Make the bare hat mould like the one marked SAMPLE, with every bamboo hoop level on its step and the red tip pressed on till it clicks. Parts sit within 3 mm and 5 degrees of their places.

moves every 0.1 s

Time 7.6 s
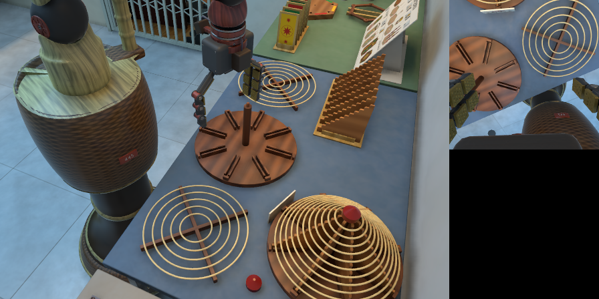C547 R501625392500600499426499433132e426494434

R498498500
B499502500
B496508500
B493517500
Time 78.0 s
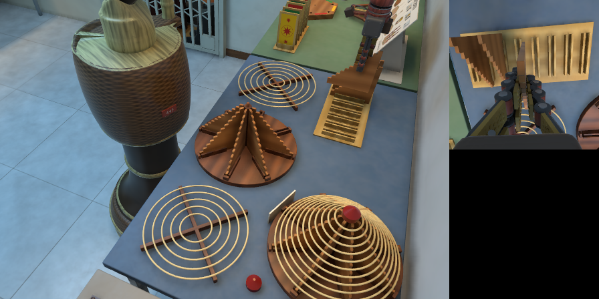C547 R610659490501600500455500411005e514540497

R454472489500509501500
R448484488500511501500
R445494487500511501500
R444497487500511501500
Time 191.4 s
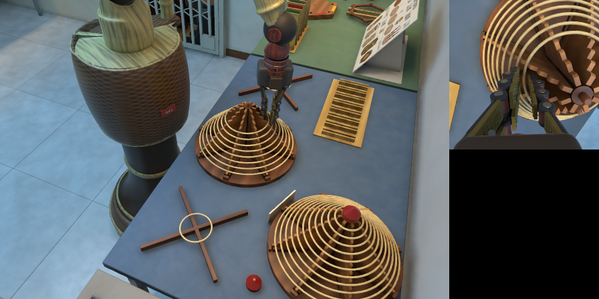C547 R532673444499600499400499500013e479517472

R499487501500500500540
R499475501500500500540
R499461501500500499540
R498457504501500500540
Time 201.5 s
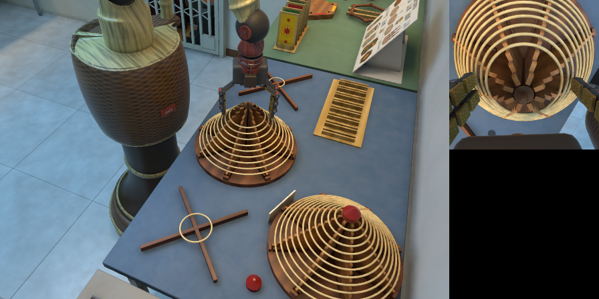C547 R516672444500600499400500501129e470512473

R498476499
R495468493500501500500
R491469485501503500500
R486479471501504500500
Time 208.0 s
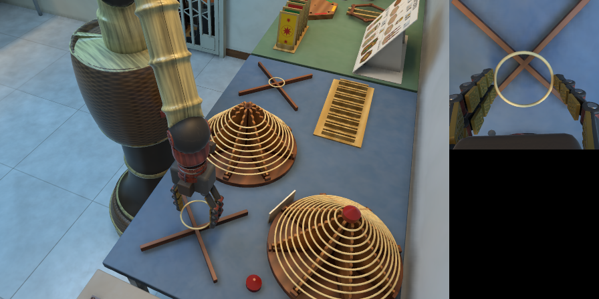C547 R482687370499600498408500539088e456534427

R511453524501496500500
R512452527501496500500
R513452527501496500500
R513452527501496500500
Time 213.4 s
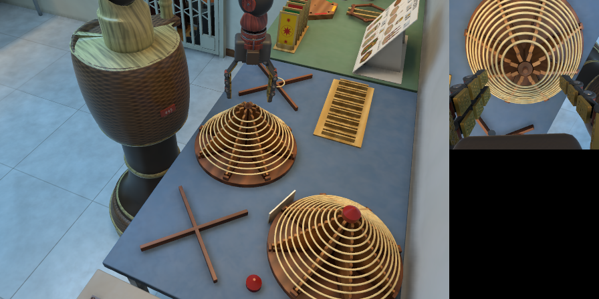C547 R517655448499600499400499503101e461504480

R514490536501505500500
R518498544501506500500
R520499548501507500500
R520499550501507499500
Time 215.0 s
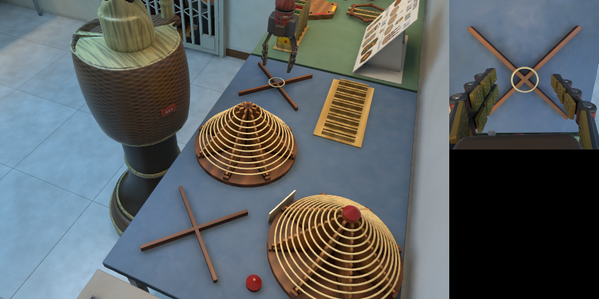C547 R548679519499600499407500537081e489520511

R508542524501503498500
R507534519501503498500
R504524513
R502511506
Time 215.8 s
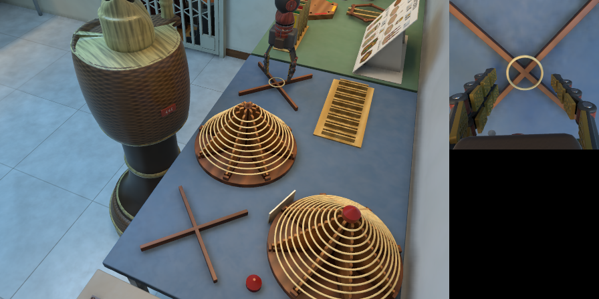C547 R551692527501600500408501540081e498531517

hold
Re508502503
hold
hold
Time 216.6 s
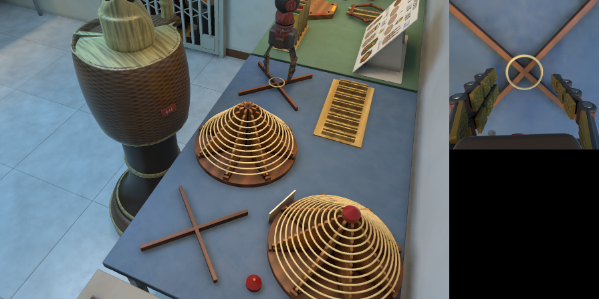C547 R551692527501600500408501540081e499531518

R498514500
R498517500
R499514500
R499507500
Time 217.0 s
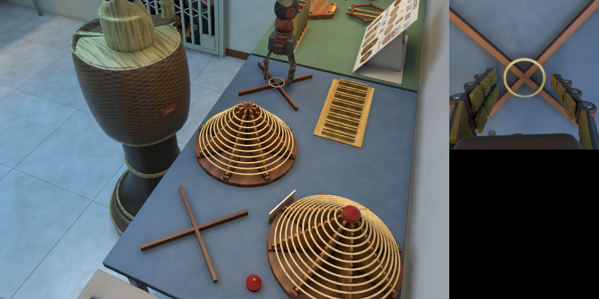C547 R550699527500600499409501541081e502536519

hold
hold
R499498500500500500475
hold
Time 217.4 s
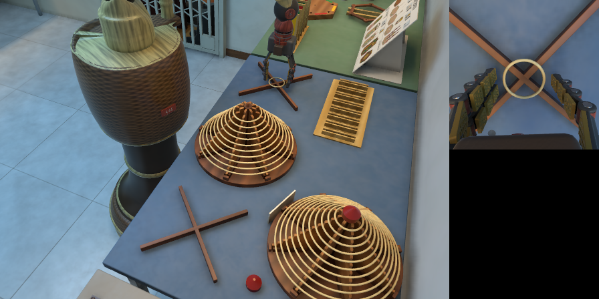C547 R550700527500600499409501541081e503537519

hold
hold
R498498500
hold
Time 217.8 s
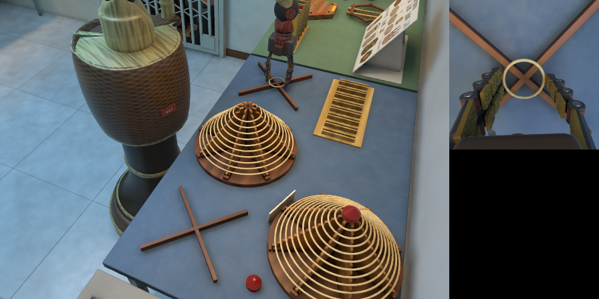C547 R550700527500600499409501541064e503537519

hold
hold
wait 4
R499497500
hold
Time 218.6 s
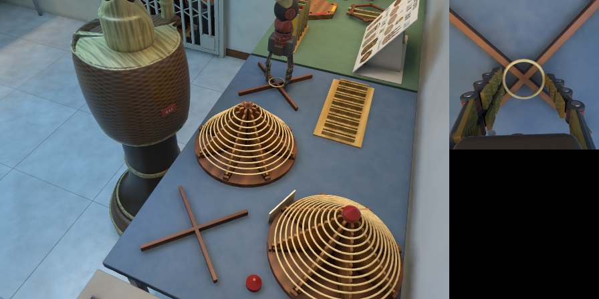C547 R550699527500600499409501541063e503537519

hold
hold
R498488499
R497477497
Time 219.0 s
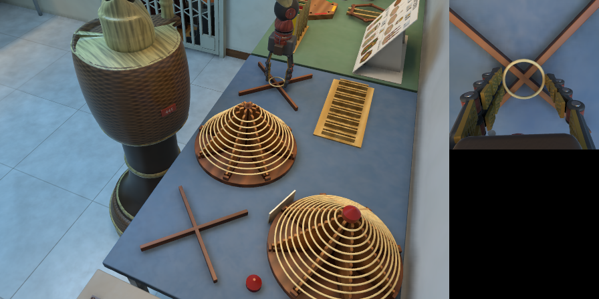C547 R550698527500600499409501541063e502535518

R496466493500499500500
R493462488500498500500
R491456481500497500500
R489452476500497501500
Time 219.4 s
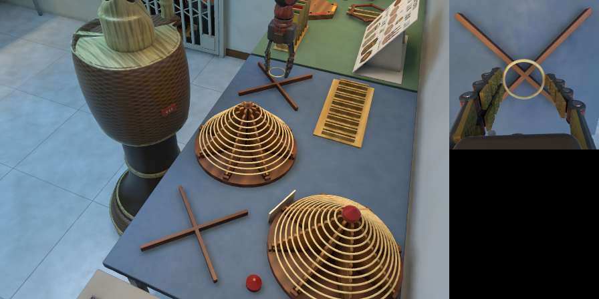C547 R548683522501600499408502538065e493524514

R488450474500496501500
R488451474500496501500
R487451473499496501500
R488451473499496501490
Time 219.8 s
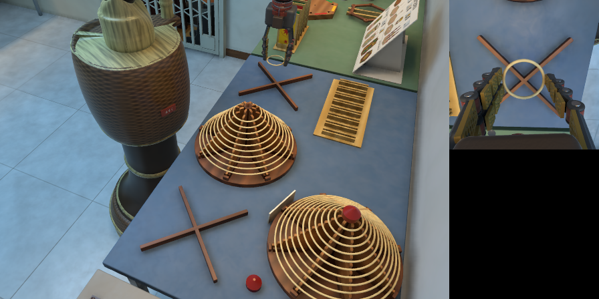C547 R544663511501600500406501533063e479510507

R486454469499496501500
R484460464500496501500
R481468458500495501500
R480477454499494501500
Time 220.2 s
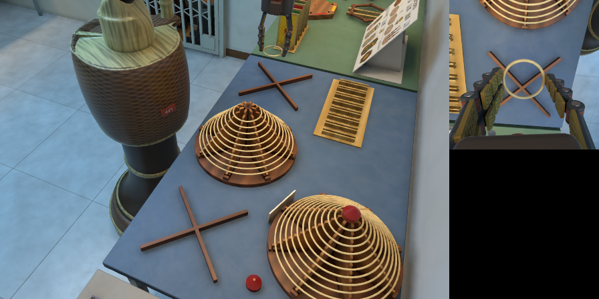C547 R538647497501600500404501527063e464502500

R479486451499493501500
R478493449499493501500
R477497448499493501500
R477499448498493500500
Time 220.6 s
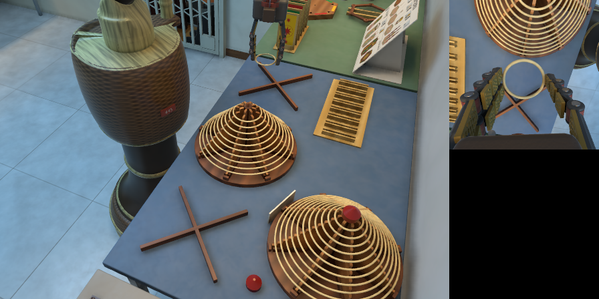C547 R529643476500600500402500517063e457499494

R476499448498493500500
R477499448498493500500
R479500451499493501500
R481503456499494501500
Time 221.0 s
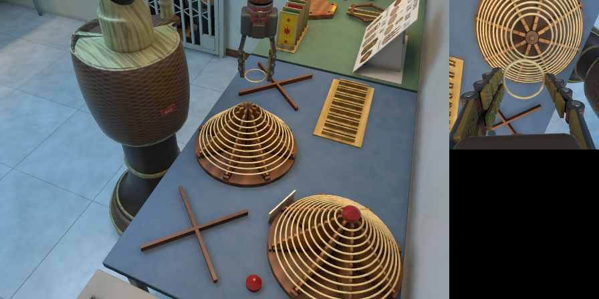C547 R520644455501600500400501507063e454499487

R485514466499495501500
R489525476
R494529487498498500500
R497524495
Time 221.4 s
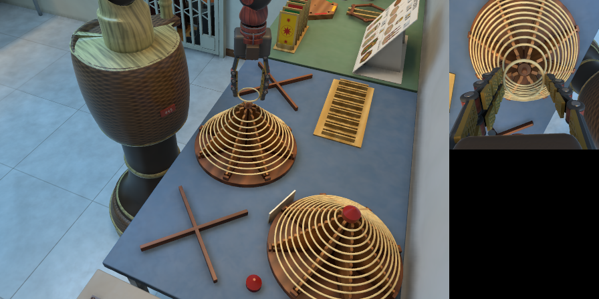C547 R516652444500600500400500503063e459503480

R498514500
hold
R498499500500500500500
hold
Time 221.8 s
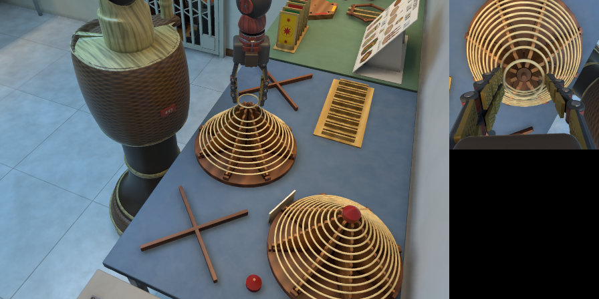C547 R516656444500600499400500502063e460504479

hold
hold
hold
R498503500
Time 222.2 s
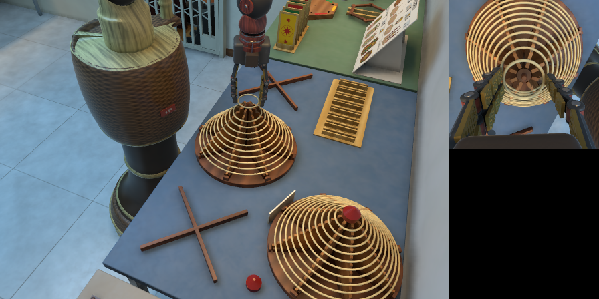C547 R516656444500600499400500502063e461504479

R498508500501500500500
R498510500
R499508499
R499507499
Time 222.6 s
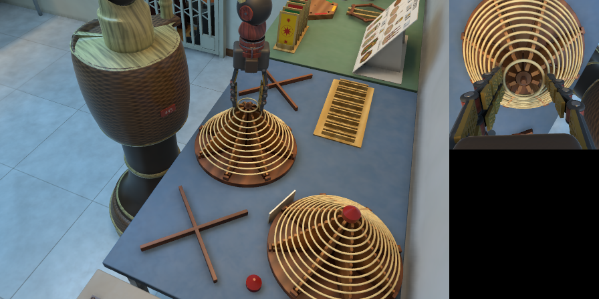C547 R516660444500600500400500502063e463506477

R498507500
hold
R499500500
hold
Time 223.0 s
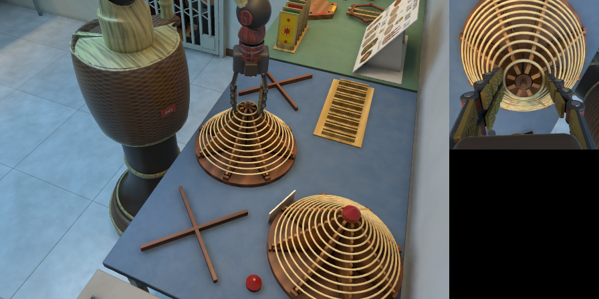C547 R516662444500600500400500502063e465507476

hold
R499499500500500500517
hold
hold
hold
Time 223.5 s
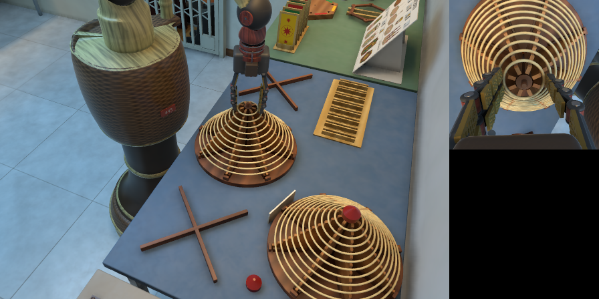C547 R516663444500600500400500502063e465507476

R498498501
hold
hold
hold
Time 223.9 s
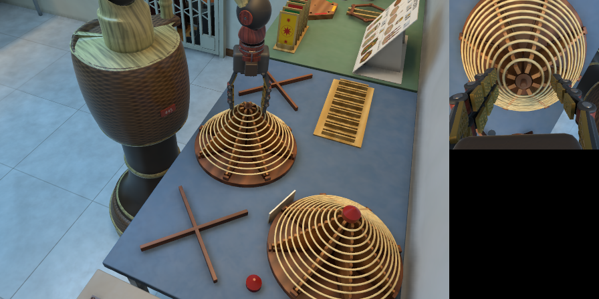C547 R516663444500600500400500502080e465507476

hold
hold
R498489500500500499476
R498480498
R499480490500502500500
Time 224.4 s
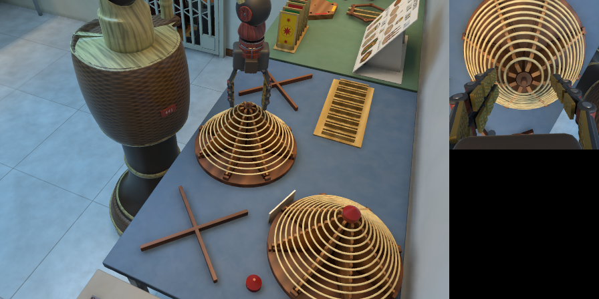C547 R516659444501600500400501502080e462505478

R498489481500504500500
R499495465500508500500
R499498452500510500500
R499499444500512500500
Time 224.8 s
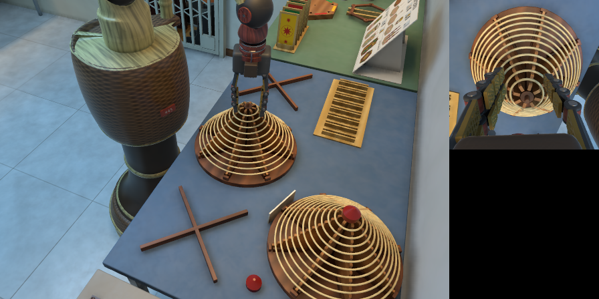C547 R516656431500600500401500512056e462506472

R498499442500513500500
R498498442499513500500
R498498442499513500500
R498497442499513500500
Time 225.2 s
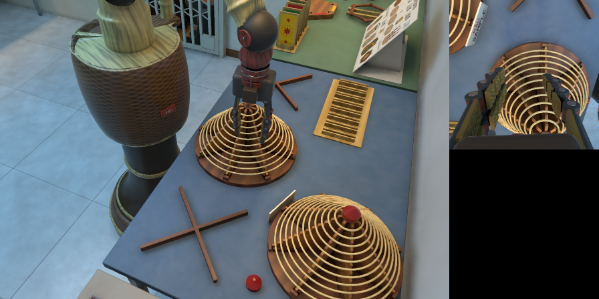C547 R516656407500600501405500530056e464512459

R498498441499513500500
R498499441499512500500
R499498442499512500500
R499498442499513500500
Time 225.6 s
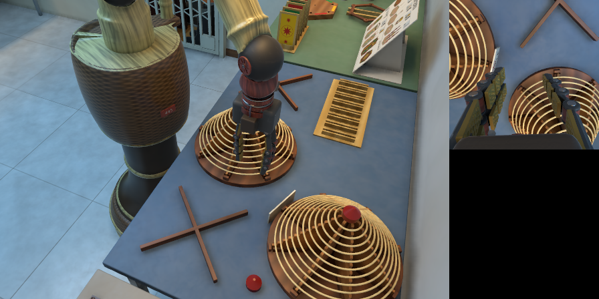C547 R516656382500600501412500547056e466519446

R498499442499513500500
R498503443499513500500
R499508444499512500500
R499518447498511500500
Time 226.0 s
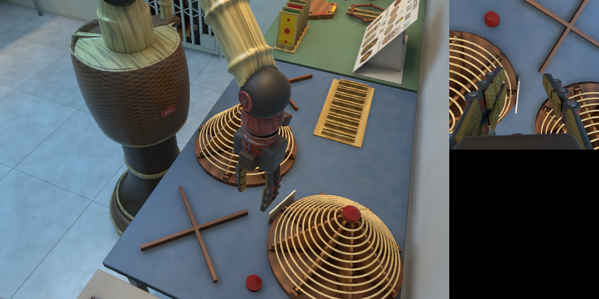C547 R515658358500600501422499562056e468530431

R499529452498510500500
R499539460499509500500
R500544466499508499500
R499547470498507499500
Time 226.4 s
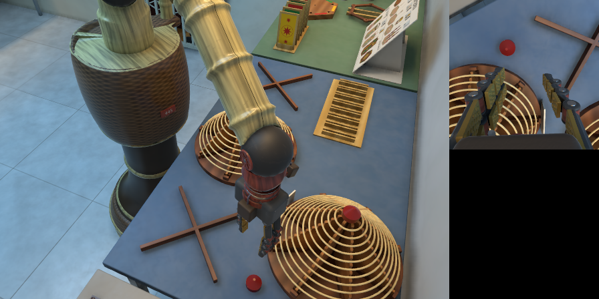C547 R515673340500600502431499572056e471549418

R500545473498506500500
R500536480498505500500
R500526486
R500511493498502499500
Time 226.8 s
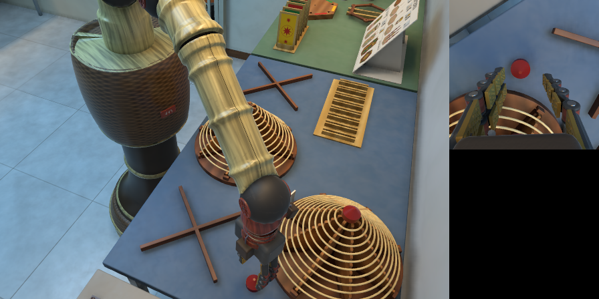C547 R515689330499600501436499577056e472566410

R500503500
hold
hold
hold
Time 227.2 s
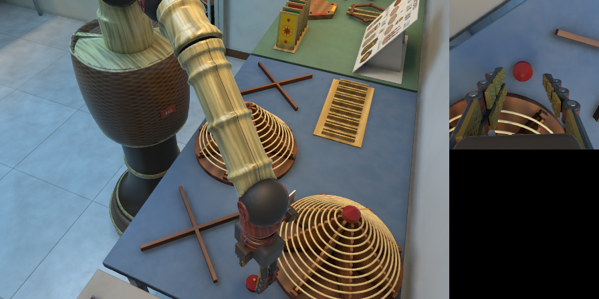C547 R515690330500600500437500578056e472566410

hold
hold
R501498502
hold
hold
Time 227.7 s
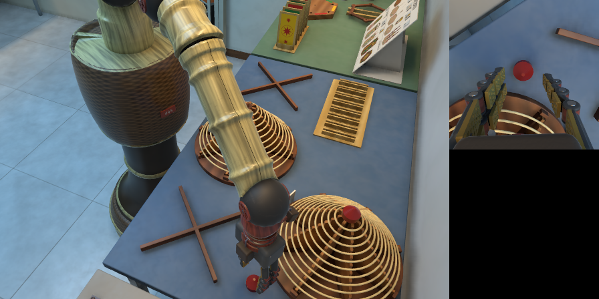C547 R516691330500600500437500578056e472567410

hold
R500506501
R501514501
R501520502
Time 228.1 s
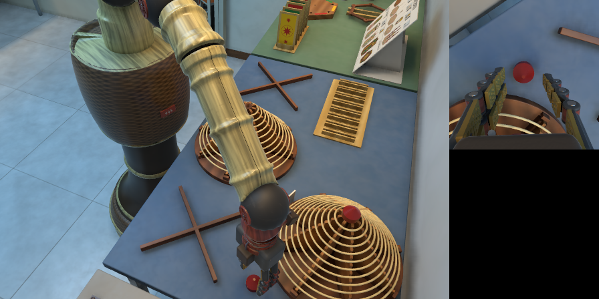C547 R516695330500600500437500578056e473569410

R501519501
R501516501
R500514501
R499507502
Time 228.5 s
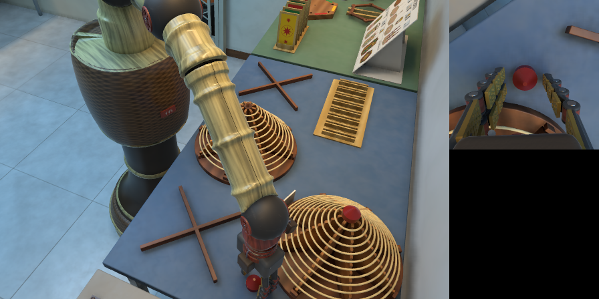C547 R516702330500600500437500578056e474575408

R499502502
hold
R500497501500500500460
R499498501500500500460
R499498501500500500460
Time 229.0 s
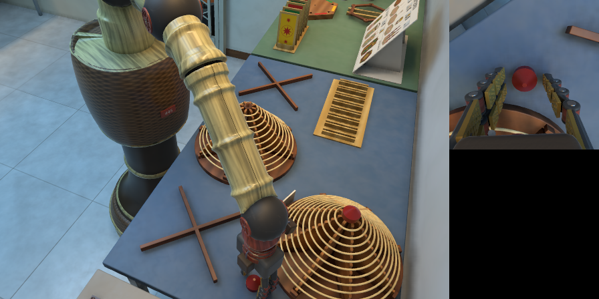C547 R516702330500600500437500578056e474576408

hold
hold
R500498502500500500460
R500498502500500500460
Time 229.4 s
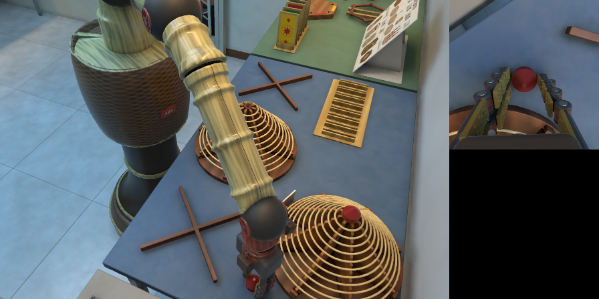C547 R516702330500600500437500578038e474576408

R500498501500500500462
hold
hold
hold
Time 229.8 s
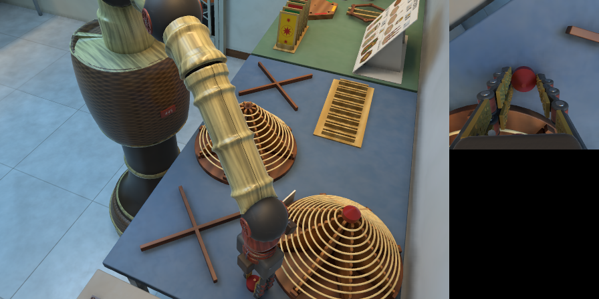C547 R516702330500600500437500578036e474576408

hold
hold
R499498502
hold
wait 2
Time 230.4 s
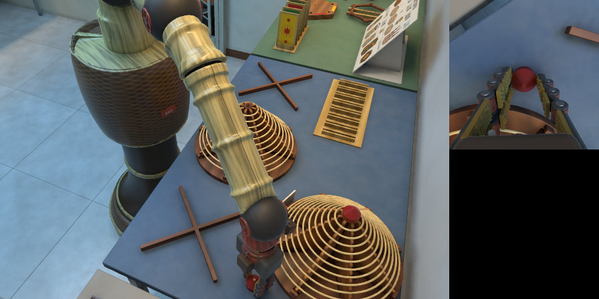C547 R516702330500600500437500578036e474576408

R499487503
R499475505
R500463510
R499458517500499500500
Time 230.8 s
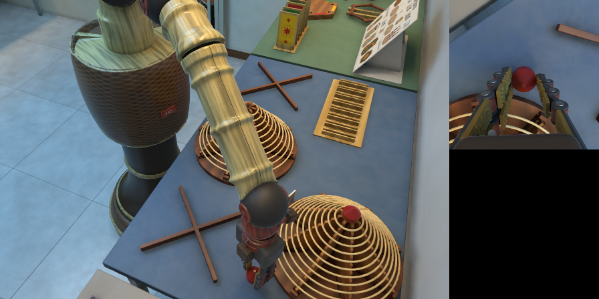C547 R516692332500600499437501578036e473568410

R500452523
R500449528
R501448531
R500448532501499501500
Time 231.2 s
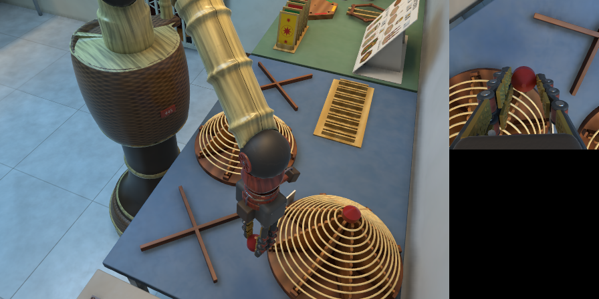C547 R516672343501600499436501577036e471547420

R500449532
R500450532
R500453537
R500458542501499500500
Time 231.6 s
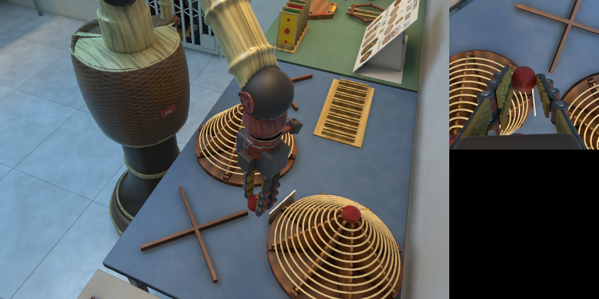C547 R516653357500600498436501577036e467529432

R500468549
R500478555501499500500
R500488558502499501500
R500494559502498501500
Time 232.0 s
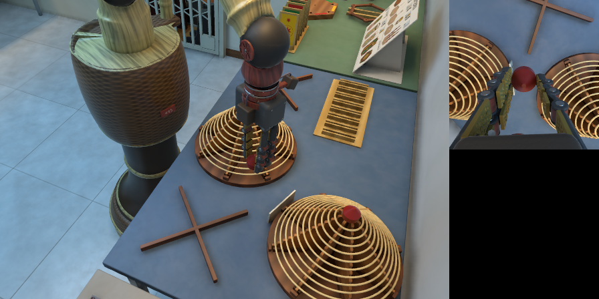C547 R516645379500600499434501575036e464516447

R500498559
R499499559501499500500
R499499559501499500500
R499499559
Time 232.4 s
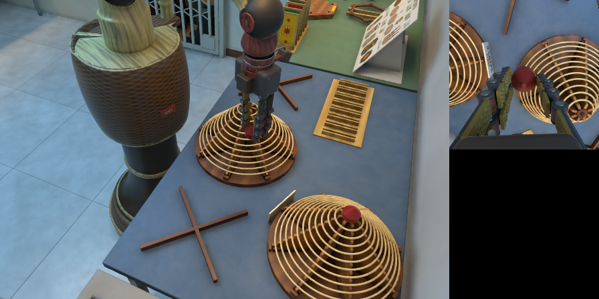C547 R516645404500600499433501574036e461508461

R499499559501499500500
R499499559501498500500
R499499559
R499499557501499500500
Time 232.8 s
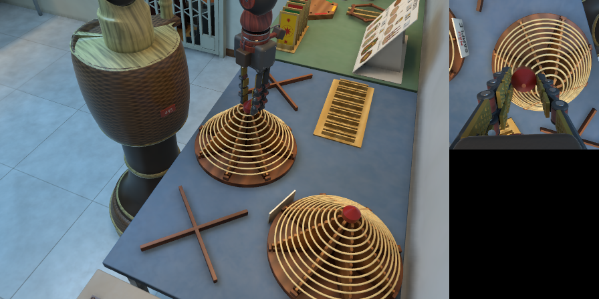C547 R516645428500600498432501573036e457503474

R499501552
R498506544501499500500
R498513529
R499517515
